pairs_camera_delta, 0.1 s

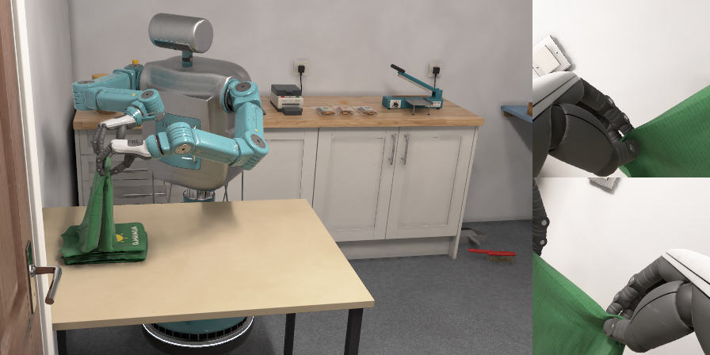R -467 -66 1791, -21 97 -14, -77 -26 -58, 1, tips 15 40 123, 21 56 124, 4 57 125. L -429 -15 1661, -60 73 31, 78 46 44, 3, tips 17 -40 122, 21 -57 124, 4 -59 125. Base. Camera 856, 5 -94 -35

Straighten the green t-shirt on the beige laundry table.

R: position x=-2 y=-18 z=-7 rotation rx=+1.1 ry=-0.1 rz=-1.1 grip=-1 thumb thumb_x=+1 thumb_y=+11 thumb_z=-4 index index_x=+0 index_y=-8 index_z=-3 middle middle_x=+0 middle_y=-3 middle_z=-1 | L: position x=+1 y=-17 z=-5 rotation rx=+0.4 ry=-0.6 rz=-1.3 grip=-3 thumb thumb_x=-1 thumb_y=-9 thumb_z=-3 index index_x=-1 index_y=+7 index_z=-3 middle middle_x=+0 middle_y=+3 middle_z=-1 | base forward=+0 left=+0 turn_left=+0.0
